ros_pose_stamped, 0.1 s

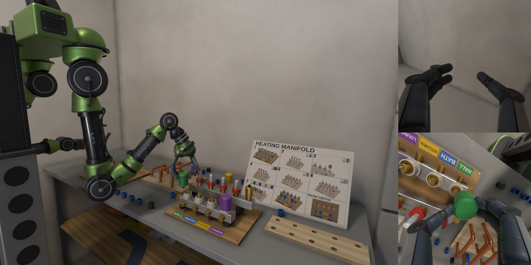R 348 -414 156, -2 5 -100, -54 84 5, 33, tips 0 -25 144, 12 25 146, -12 25 146. L 394 221 285, 88 0 47, 47 0 -88, 44, tips 0 31 145, 12 -30 147, -12 -30 147. Base. Camera -307 -941 481, 81 56 -17, 57 -82 0
right_pose: {position: {x: 0.3480, y: -0.4140, z: 0.1561}, orientation: {x: 0.283, y: -0.959, z: -0.026, w: 0.005}}
right_gripper: {position: 0.0329}
right_thumb: {thumb_x: 0.0000, thumb_y: -0.0249, thumb_z: 0.1440}
right_index: {index_x: 0.0115, index_y: 0.0255, index_z: 0.1460}
right_middle: {middle_x: -0.0115, middle_y: 0.0248, middle_z: 0.1460}
left_pose: {position: {x: 0.3937, y: 0.2205, z: 0.2848}, orientation: {x: -0.365, y: 0.366, z: -0.606, w: 0.605}}
left_gripper: {position: 0.0444}
left_thumb: {thumb_x: 0.0000, thumb_y: 0.0315, thumb_z: 0.1454}
left_index: {index_x: 0.0115, index_y: -0.0300, index_z: 0.1467}
left_middle: {middle_x: -0.0115, middle_y: -0.0300, middle_z: 0.1467}
base: {forward: 0.0000, left: 0.0000, turn_left: 0.000}

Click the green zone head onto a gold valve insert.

right_pose: {position: {x: 0.3479, y: -0.4386, z: 0.1510}, orientation: {x: 0.278, y: -0.960, z: -0.024, w: 0.006}}
right_gripper: {position: 0.0180}
right_thumb: {thumb_x: 0.0000, thumb_y: 0.0045, thumb_z: 0.1315}
right_index: {index_x: 0.0115, index_y: -0.0003, index_z: 0.1371}
right_middle: {middle_x: -0.0115, middle_y: -0.0019, middle_z: 0.1360}
left_pose: {position: {x: 0.3938, y: 0.2206, z: 0.2848}, orientation: {x: -0.365, y: 0.366, z: -0.605, w: 0.605}}
left_gripper: {position: 0.0445}
left_thumb: {thumb_x: 0.0000, thumb_y: 0.0317, thumb_z: 0.1454}
left_index: {index_x: 0.0115, index_y: -0.0303, index_z: 0.1468}
left_middle: {middle_x: -0.0115, middle_y: -0.0303, middle_z: 0.1468}
